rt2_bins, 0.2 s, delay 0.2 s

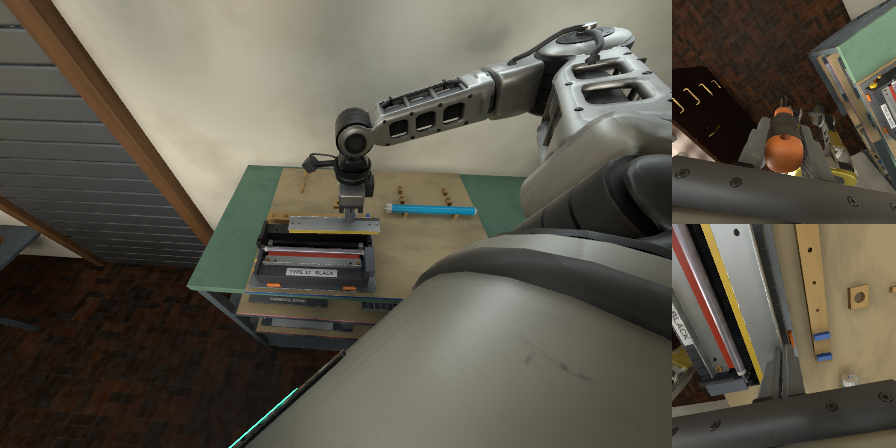R 354 -282 100, -1 0 -100, 77 -64 -1, 1. L 336 250 370, 0 0 -100, 0 -100 0, 33. Base. Head -38 51. Camera 100 -46 501, 50 -38 -78, -61 -79 0

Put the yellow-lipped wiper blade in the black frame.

0 130 131 119 128 128 128 255 128 128 128 128 128 128 254 128 128 128 128 128
